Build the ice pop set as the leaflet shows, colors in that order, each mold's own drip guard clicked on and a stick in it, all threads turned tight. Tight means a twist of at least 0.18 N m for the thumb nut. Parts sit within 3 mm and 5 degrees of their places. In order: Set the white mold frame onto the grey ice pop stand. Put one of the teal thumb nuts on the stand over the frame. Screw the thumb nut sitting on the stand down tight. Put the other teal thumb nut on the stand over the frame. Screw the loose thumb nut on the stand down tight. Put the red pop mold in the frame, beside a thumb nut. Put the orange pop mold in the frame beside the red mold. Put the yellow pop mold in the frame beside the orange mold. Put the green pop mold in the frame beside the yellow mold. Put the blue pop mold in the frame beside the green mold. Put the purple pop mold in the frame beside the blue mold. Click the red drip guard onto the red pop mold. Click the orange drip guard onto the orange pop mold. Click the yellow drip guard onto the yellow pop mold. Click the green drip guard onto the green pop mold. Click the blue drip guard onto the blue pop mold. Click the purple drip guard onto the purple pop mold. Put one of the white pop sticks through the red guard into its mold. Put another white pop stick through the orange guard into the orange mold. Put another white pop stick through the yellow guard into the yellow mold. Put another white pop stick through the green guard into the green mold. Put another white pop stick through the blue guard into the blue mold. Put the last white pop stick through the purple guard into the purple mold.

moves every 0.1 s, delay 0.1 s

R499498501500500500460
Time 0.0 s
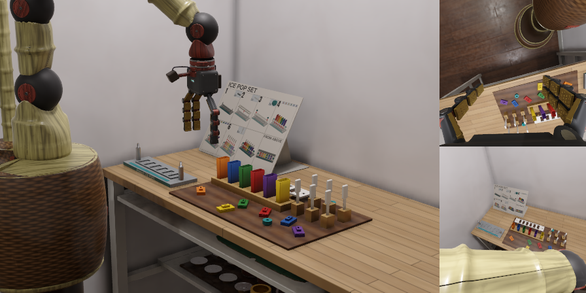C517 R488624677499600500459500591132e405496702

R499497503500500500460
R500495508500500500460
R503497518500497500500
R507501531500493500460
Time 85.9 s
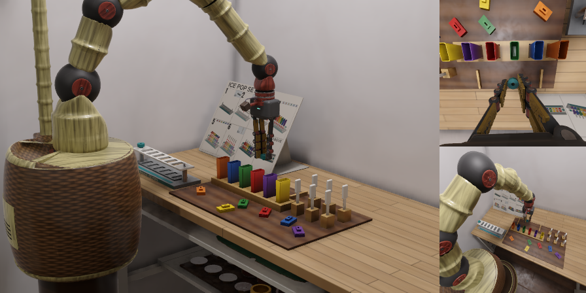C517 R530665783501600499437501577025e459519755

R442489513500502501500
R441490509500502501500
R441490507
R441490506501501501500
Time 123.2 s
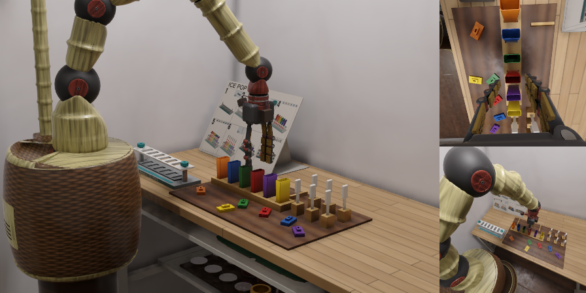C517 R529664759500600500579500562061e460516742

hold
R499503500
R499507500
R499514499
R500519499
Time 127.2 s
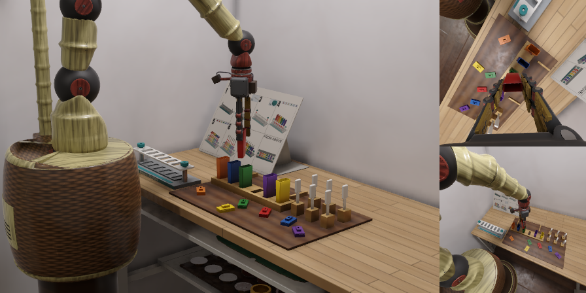C517 R515645771500600500518500598042e441504744

R477499518501480500500
R478501518500480500500
R478502518500480501500
R478501518500480501500
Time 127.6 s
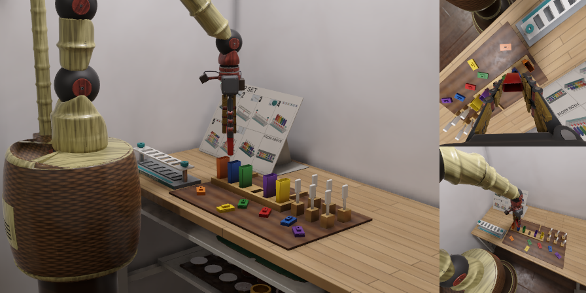C517 R506646779501600500489500599042e436503747

R477501517501480501500
R477501517501480500500
R478500517501481500500
R478500518501480500500
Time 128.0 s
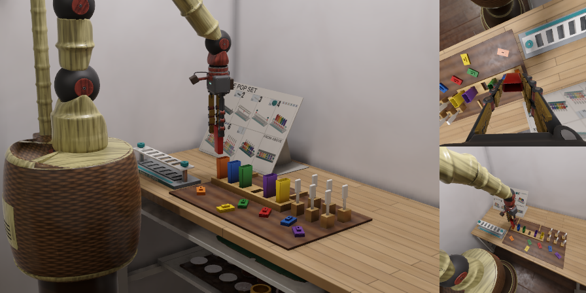C517 R497647787500600500461500592042e432503749

R478501518501480500500
R478501518501480500500
R478501517500480501500
R477501517500480501500
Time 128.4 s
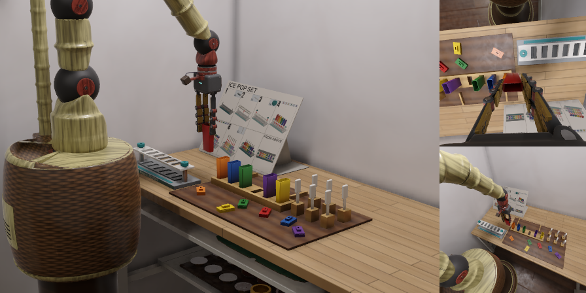C517 R488648795500600501437499578042e429502752

R477501517501480501500
R477501517501480500500
R478501517501480500500
R478501518501480500500
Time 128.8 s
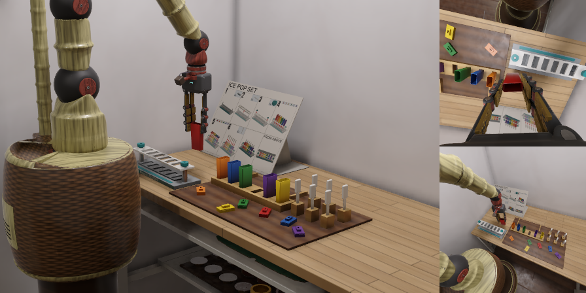C517 R479649802500600501418499557042e426502754

R478501518501481501500
R478500518500481501500
R478500518500480501500
R478500518501480500500
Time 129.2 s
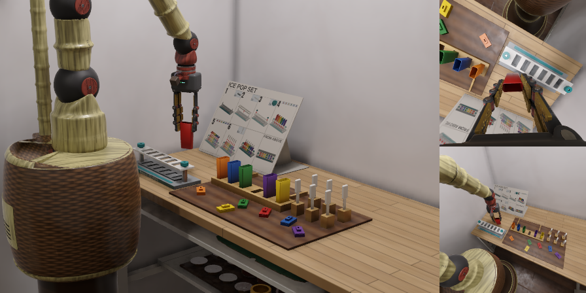C517 R470650810499600500405499532042e424503758

R478501517501480500500
R478501517501480500500
R478501517500480501500
R477501518500480501500
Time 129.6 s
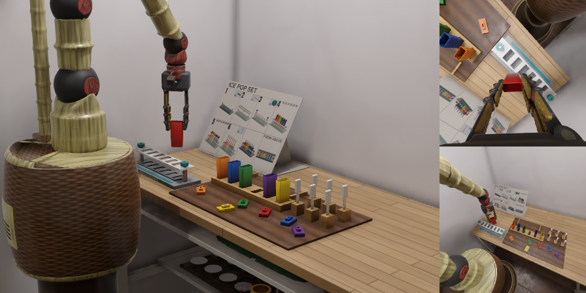C517 R461651818499600500400499504042e421503761

R477501518501480501500
R478501517501480500500
R478500517501480500500
R478501517501480500500
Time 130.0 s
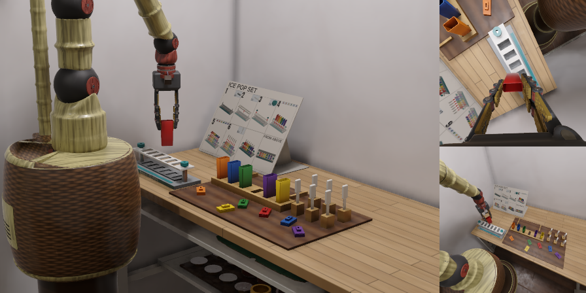C517 R453652826499600500403499476042e418504765

R478501518501480501500
R477503518500481501500
R475503520500482501500
R475505520500486500500
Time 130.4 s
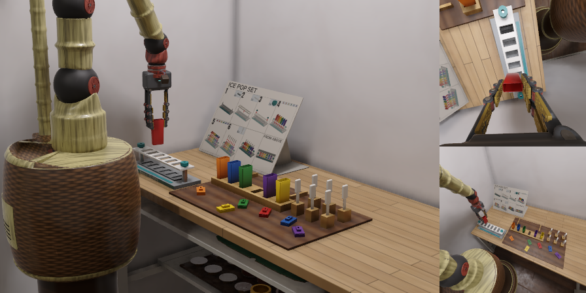C517 R444653834498600499413498450042e416506771

R477506518501492500500
R483506512501496501500
R490505506501499501500
R496503502
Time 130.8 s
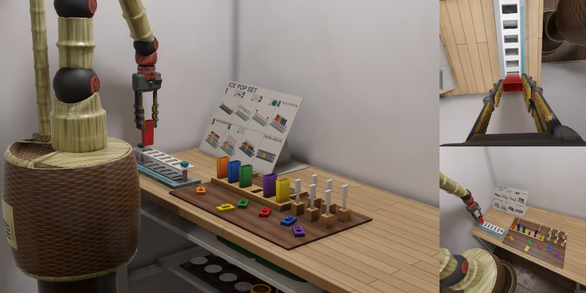C517 R435656841498600499420498440042e414508776

hold
R499499499
hold
hold
hold
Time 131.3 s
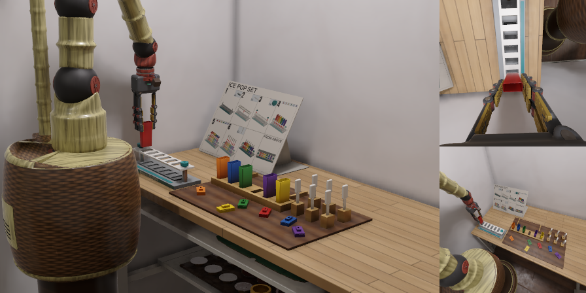C517 R435657841498600499419498441042e414508776

hold
R500499497
hold
hold
R500498499
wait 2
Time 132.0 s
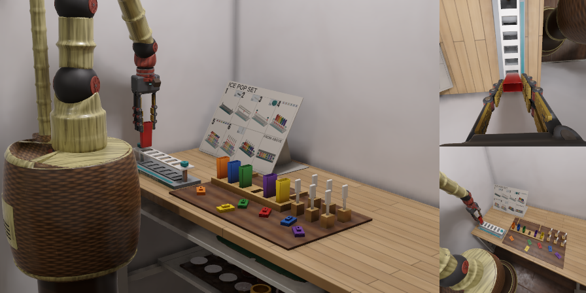C517 R435658841498600499419498441042e414509776

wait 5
R500502498500500499500
R500505498
R500508498500499499500
R500509498501499499500
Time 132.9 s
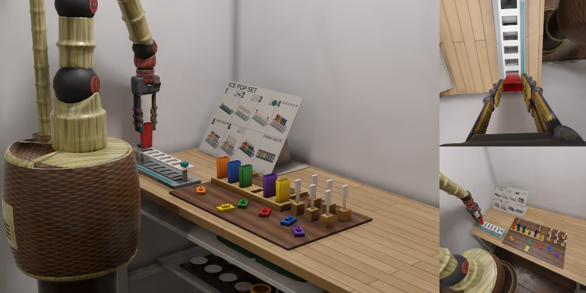C517 R435659841499600499419499441042e414509777

R500508498
R500505498
hold
hold
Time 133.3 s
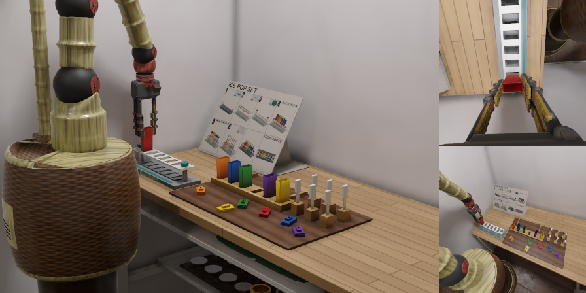C517 R435663841499600500420499440042e415511779

hold
R499503498
R499509499
R499517499
